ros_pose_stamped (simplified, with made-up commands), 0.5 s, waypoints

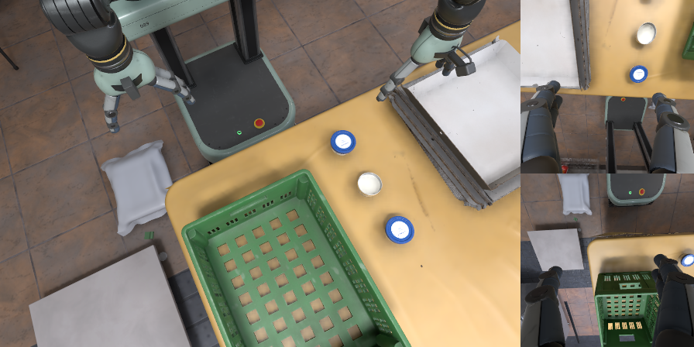R 495 -259 318, 0 0 -100, 0 100 0, 126, tips 0 -75 146, 12 74 147, -12 74 147. L 636 247 244, 0 0 -100, 0 -100 0, 126, tips 0 75 145, 12 -74 147, -12 -74 147. Camera 892 -188 857, -33 10 -94, 44 90 -6
right_pose: {position: {x: 0.4952, y: -0.2586, z: 0.3176}, orientation: {x: 0.000, y: -1.000, z: 0.000, w: 0.000}}
right_gripper: {position: 0.1261}
right_thumb: {thumb_x: 0.0000, thumb_y: -0.0749, thumb_z: 0.1456}
right_index: {index_x: 0.0115, index_y: 0.0736, index_z: 0.1467}
right_middle: {middle_x: -0.0115, middle_y: 0.0736, middle_z: 0.1467}
left_pose: {position: {x: 0.6363, y: 0.2474, z: 0.2441}, orientation: {x: -1.000, y: 0.000, z: 0.000, w: 0.000}}
left_gripper: {position: 0.1261}
left_thumb: {thumb_x: 0.0000, thumb_y: 0.0752, thumb_z: 0.1454}
left_index: {index_x: 0.0115, index_y: -0.0741, index_z: 0.1465}
left_middle: {middle_x: -0.0115, middle_y: -0.0741, middle_z: 0.1465}

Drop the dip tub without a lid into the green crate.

right_pose: {position: {x: 0.4954, y: -0.2584, z: 0.2405}, orientation: {x: 0.000, y: -1.000, z: 0.000, w: 0.000}}
left_pose: {position: {x: 0.6366, y: 0.2476, z: 0.1668}, orientation: {x: -1.000, y: 0.000, z: 0.000, w: 0.000}}
